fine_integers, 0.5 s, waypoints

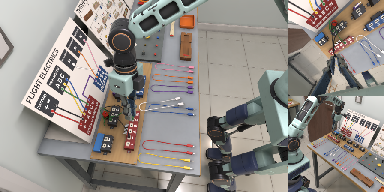R 576 132 161, -4 21 -98, -37 -91 -18, 11. Base. Camera 478 473 764, 8 -57 -82, -99 -13 -1
57595,13246,16058,-28837,5486,1221,1092,0,0,0

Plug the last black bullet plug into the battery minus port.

63324,14998,15485,-30209,2518,-4330,8,11,3,0
